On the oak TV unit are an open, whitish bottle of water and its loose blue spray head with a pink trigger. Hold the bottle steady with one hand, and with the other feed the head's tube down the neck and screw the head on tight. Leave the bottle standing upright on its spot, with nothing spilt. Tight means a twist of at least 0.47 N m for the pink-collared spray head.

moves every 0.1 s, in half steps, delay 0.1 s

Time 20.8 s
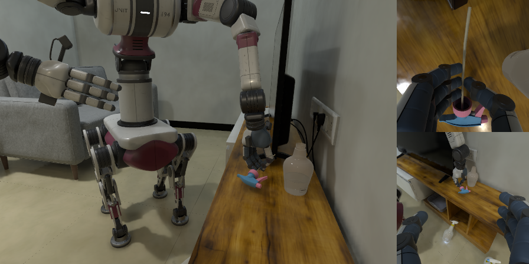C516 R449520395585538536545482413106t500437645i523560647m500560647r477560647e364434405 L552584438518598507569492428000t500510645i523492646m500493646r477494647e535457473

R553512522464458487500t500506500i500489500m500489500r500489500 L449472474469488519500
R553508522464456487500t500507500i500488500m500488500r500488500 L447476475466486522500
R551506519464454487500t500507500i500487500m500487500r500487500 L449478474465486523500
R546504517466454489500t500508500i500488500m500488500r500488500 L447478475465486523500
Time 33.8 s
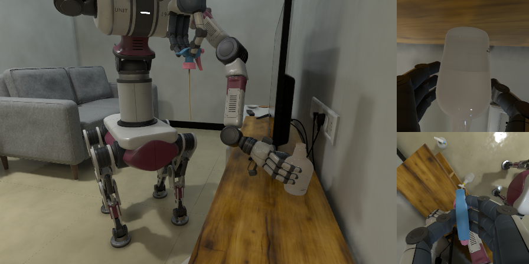C516 R495492412499600501429499571009t500486644i523512646m500512646r477512646e428395430 L577581422580531448555500584070t500546645i523462646m500458646r477460647e533493489

L494474505e527474499
L485460504500502500500
R498500501 L474456506500506500500
R498502501502500499500t500520490i500488495m500488495r500488495 L454464500500512500500
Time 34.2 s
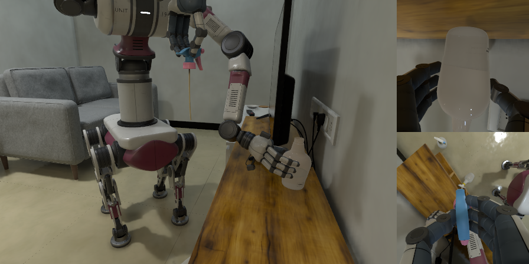C516 R495492412499600501429499571009t500486644i523512646m500512646r477512646e428395430 L574575423578531446556500583068t500545645i523462646m500459646r477460647e539485487

L432476495499518498500
L413486490499524498500
L404488489500528500500
R500498500499500498500 L403490490500530500500e489492486
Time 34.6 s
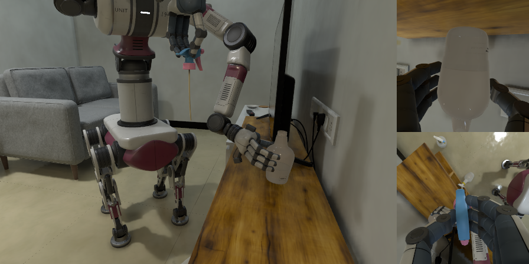C516 R495492413500600502429498571009t500485644i523512646m500512646r477512646e427395429 L559571422570531436567500574068t500545645i523463646m500459646r477461647e540481485

L402490489500530500500e484496487
L402490489500530500500e479496483
L403490487500530500500e477494480
L402492489500530500500e474496480
